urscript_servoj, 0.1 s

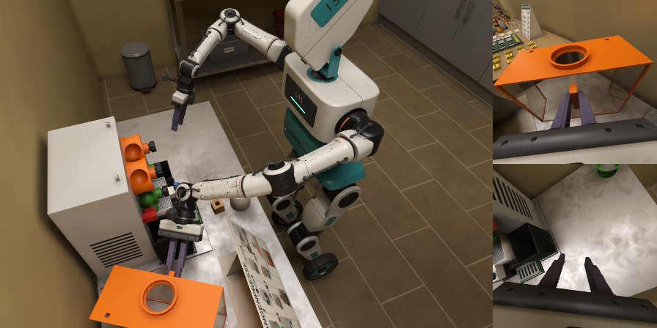R joints 116 63 -123 107 87 -61 -97, 521 -325 219, 34 5 -94, -58 -77 -25, 50. L joints 90 9 -121 48 55 -77 -71, 718 304 190, 46 67 -58, 82 -57 0, 18. Torso joints 359. Base. Camera 684 778 1190, -27 -60 -75, -92 40 0
servoj([2.0292, 1.1003, -2.1483, 1.8660, 1.5126, -1.0646, -1.6964]) # right
rq_move(156) # right
servoj([1.5631, 0.1567, -2.1199, 0.8349, 0.9600, -1.3427, -1.2381]) # left
rq_move(220) # left
set_torso([0.359])
set_base([0.000, 0.000, 0.0000])

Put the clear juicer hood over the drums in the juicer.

servoj([2.0317, 1.1054, -2.1485, 1.8713, 1.5105, -1.0655, -1.6955]) # right
servoj([1.6100, 0.1802, -2.1027, 0.8873, 0.9661, -1.3776, -1.2516]) # left
rq_move(254) # left
